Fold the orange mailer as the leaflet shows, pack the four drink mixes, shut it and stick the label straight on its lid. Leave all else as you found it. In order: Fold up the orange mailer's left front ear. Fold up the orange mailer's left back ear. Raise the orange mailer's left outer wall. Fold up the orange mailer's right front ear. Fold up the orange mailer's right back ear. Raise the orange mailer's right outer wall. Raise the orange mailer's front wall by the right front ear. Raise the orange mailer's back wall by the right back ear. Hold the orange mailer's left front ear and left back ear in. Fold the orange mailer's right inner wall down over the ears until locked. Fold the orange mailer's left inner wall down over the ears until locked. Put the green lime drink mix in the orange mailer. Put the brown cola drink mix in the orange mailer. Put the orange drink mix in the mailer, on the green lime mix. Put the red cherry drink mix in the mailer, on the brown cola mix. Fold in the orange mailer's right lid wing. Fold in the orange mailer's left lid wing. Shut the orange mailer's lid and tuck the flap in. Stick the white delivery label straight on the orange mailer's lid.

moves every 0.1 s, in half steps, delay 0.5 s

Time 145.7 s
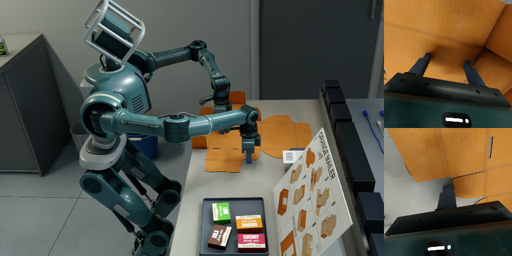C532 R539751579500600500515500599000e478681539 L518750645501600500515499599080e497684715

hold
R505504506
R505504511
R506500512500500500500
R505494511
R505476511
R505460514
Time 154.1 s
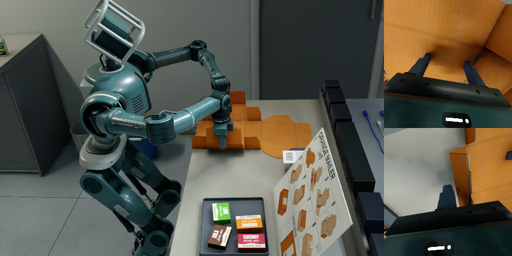C532 R514735585501600507515493599000e466671524 L518750644501600500515499599080e497684715

R449506512496500502500 L500530500
R423508518494500501500 L500532500
R406510523494500501500 L500536500
R402514532496500502500 L500538500
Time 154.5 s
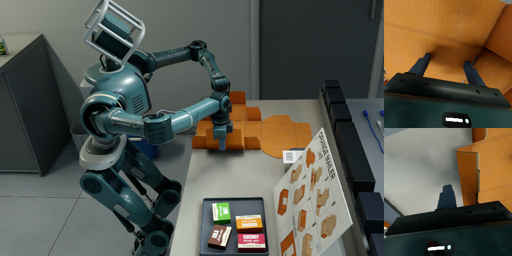C532 R514735583501600505515494599000e465670524 L518750644501600500515499599080e497684715

R410518541496500502500e507492510
R420524558e526488529 L500540500
R432528572
R456524574
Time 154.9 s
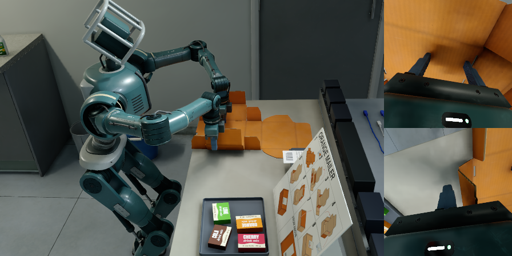C532 R504736585501600503515497599000e463669521 L518750644501600500515499599080e497684715

R480518567
R506510546
R521504525
R526500509
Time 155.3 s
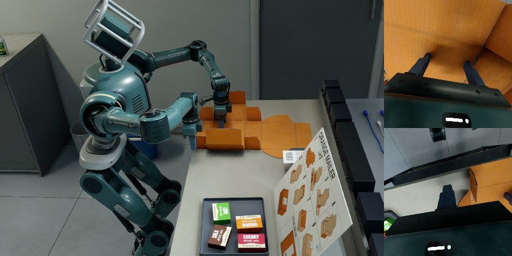C532 R483739594501600500515500599000e464667523 L518750644501600500515499599080e497684715

R523498499
R519488494
R522476494
R530468492
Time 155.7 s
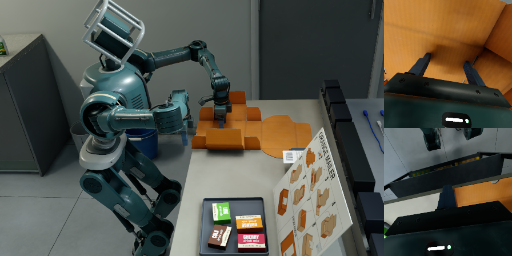C532 R477743607501600499515501599000e473668535 L518750644501600500515499599080e497684715

R540468490
R550470489
R558474488
R564484487e499492502
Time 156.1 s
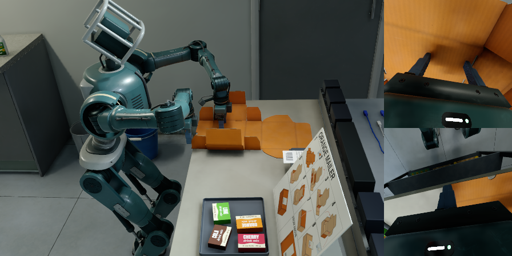C532 R481742608500600500515500599000e473668535 L518750644501600500515499599080e497684715

R567494487e502496507
R567500490
R567504490
R564504490
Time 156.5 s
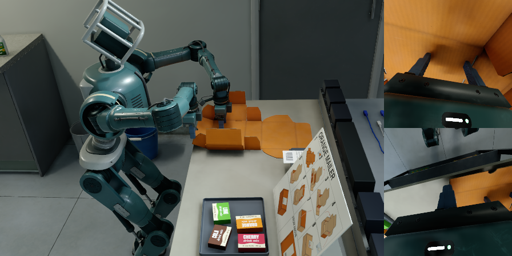C532 R486734607500600500515500599000e472665534 L518750644501600500515499599080e497684715

R562504493500500500500
R558514498
R556524501
R548530503
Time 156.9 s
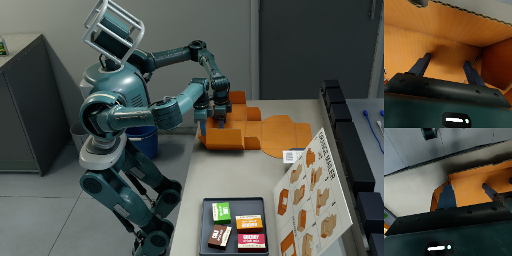C532 R498731605500600500515500599000e472665535 L518750644501600500515499599080e497684715

R539526501
R517496497
R502462494
R515452489
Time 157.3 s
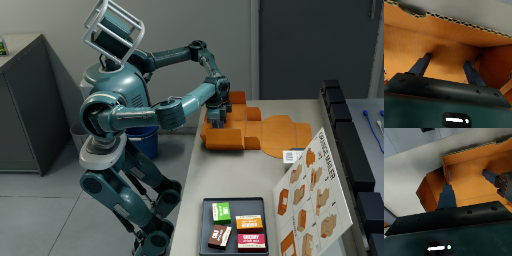C532 R510731604500600500515500599000e475667538 L518750644501600500515499599080e497684715

R545462486500500497500e500480510
R579480484499500494500e509490524
R600494482499500494500
R611504480499500494500
